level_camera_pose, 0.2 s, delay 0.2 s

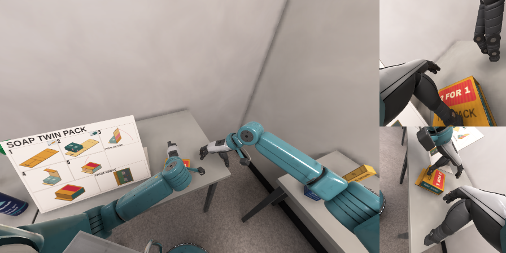R 111 505 315, 5 100 -4, -92 6 39, 96, tips 15 -12 123, 21 106 124, 4 107 125. L -68 518 329, -8 96 26, 29 27 -92, 96, tips 15 23 117, 21 -117 117, 4 -118 118. Base. Head 14 43. Camera 584, 0 68 73, 100 0 0
R528626329505600496408506539096t500500500i500500500m500500500 L483630332492596526529527408096t500500500i500500500m500500500 B500500500 E500500

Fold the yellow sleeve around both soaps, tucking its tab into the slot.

R532623324505600498408505539096m500499500 L483632332492596526529528408096t500501500i501499500
